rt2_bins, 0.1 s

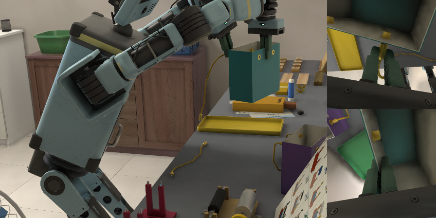R 593 -52 377, 1 0 -100, -80 60 -1, 3. L 473 -20 385, 27 12 -96, -59 -76 -26, 10. Base. Camera 388 -1720 714, -8 95 -29, 100 7 -5

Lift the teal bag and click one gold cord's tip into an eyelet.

0 127 129 127 128 128 128 254 130 127 128 128 128 128 255 128 128 128
